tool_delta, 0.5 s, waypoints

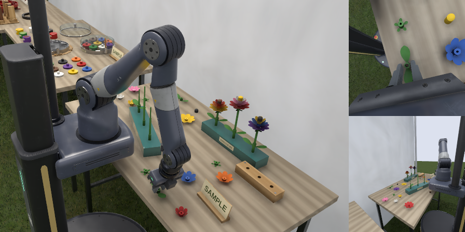R 0 852 926, -22 92 33, 84 0 55, 23. Base. Camera 876, 3 51 86, 100 -6 0

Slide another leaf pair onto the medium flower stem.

R497500506500500500500 B501500500
